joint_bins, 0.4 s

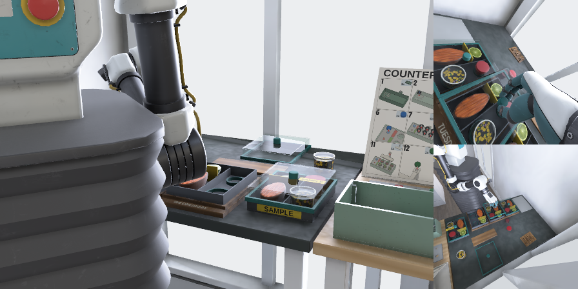R joints -1 7 120 -8 -83 22, 415 -296 128, 1 -1 -100, 93 -36 1, 14, tips 15 32 124, 24 61 125, 6 61 124, -10 42 56, -22 42 51. Torso joints 392. Base. Camera -701 4 439, 88 -37 -28, -39 -92 -2

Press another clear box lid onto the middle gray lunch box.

124 117 112 109 146 127 2 128 128 128 128 128 128 128 128 128 128 128 128 128 128 128 128 128 128 128
